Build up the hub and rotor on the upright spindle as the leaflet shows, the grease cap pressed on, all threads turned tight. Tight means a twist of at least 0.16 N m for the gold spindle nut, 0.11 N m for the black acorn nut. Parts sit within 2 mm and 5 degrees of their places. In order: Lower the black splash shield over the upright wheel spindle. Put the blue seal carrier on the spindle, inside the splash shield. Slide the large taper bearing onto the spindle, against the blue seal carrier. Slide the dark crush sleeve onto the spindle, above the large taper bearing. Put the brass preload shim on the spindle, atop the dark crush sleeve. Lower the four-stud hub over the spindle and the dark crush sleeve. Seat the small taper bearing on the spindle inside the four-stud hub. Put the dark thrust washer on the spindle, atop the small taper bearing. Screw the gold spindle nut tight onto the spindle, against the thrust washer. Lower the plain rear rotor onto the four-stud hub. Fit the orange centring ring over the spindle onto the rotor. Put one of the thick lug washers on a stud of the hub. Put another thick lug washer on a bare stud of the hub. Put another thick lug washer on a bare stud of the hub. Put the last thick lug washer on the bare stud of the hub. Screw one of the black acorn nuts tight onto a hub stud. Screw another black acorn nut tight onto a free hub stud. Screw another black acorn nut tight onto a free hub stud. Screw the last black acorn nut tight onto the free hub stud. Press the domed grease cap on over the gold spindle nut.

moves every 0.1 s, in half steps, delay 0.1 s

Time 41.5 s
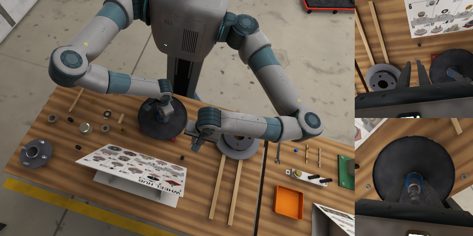C567 R495744353500600500453499588055e424632345 L532714309500600500404500529020e616657311

R499498502500500500510
hold
hold
hold
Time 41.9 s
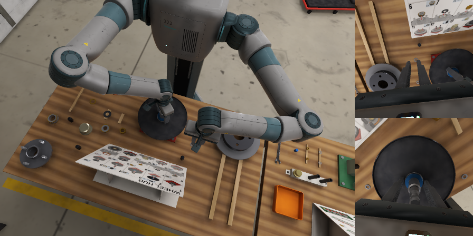C567 R495744353500600501453499588065e424632345 L533714308500600500404500529020e616657311

R499494504
R499474504
R499446502
R499410502
R499384502e483408532
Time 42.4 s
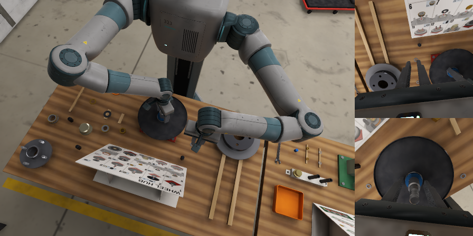C567 R495740354500600500453499588065e422627347 L533714308500600500404500529020e616657311

R499366504
R493364504
R461388503
R423422502
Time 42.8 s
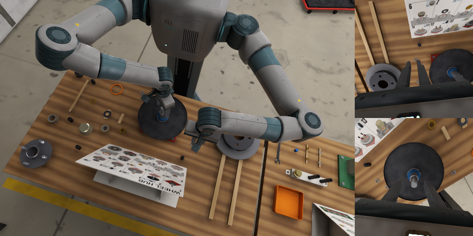C567 R494720353500600500453500588065e418612354 L533714309500600500404500529020e616657311

R385464501e380488572
R365494503499500498505e370506581
R356516502500500500500
R355528504
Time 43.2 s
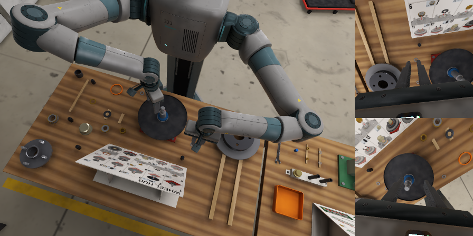C567 R478714353500600500453500588070e399611366 L532714308500600500404500529020e616657311

R357534504
R357538504e385546595
R356540502e393544601
R354540502e401542607
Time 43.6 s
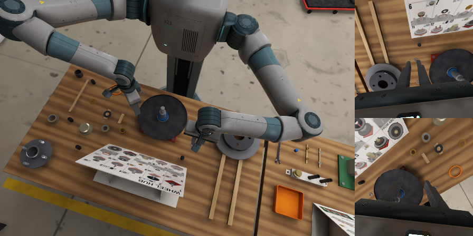C567 R455719353500600500452500588070e380618381 L532714309500600500404500529020e616657311

R354540502e410546609
R356540502e413560612
R356540502e421572612
R357540504e431566611
